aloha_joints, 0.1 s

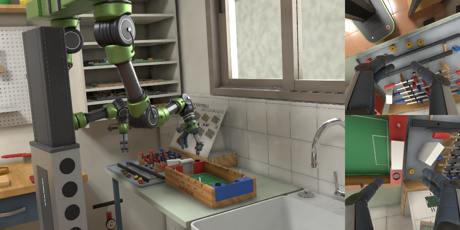R joints -23 17 82 -30 -107 -72, 549 -60 158, 7 18 -98, 1 98 18, 83, tips 0 -51 146, 12 50 147, -12 50 147. L joints -8 -24 123 -35 -81 -117, 349 244 156, 0 -1 -100, 58 82 0, 33, tips 0 26 145, 12 -24 147, -12 -24 146. Torso joints 837. Base. Camera -653 -1521 589, 60 79 -13, 79 -61 -7
[-0.146, -0.413, 2.150, -0.615, -1.407, -2.040, 0.26, 0.000, 0.026, 0.145, 0.012, -0.024, 0.147, -0.012, -0.024, 0.146, -0.398, 0.299, 1.435, -0.519, -1.859, -1.257, 0.66, 0.000, -0.051, 0.146, 0.012, 0.050, 0.147, -0.012, 0.050, 0.147, 0.837, 0.000, 0.000, 0.000]

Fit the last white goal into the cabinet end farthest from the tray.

[-0.149, -0.414, 2.150, -0.622, -1.408, -2.035, 0.26, 0.000, 0.026, 0.145, 0.012, -0.025, 0.147, -0.012, -0.024, 0.147, -0.500, 0.377, 1.301, -0.603, -1.809, -1.469, 0.67, 0.000, -0.051, 0.146, 0.012, 0.050, 0.147, -0.012, 0.050, 0.147, 0.837, 0.000, 0.000, 0.000]
